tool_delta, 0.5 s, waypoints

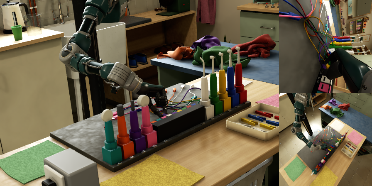R 33 644 1537, 40 82 -41, 74 -2 67, 4, tips 15 33 124, 16 59 125, 6 45 63, -10 42 56, -22 42 51. Base. Camera 710, -3 34 94, 100 8 0

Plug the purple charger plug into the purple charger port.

R499500503501499499496t503525489i505474489m500500500r500500500l501499501 B500500500
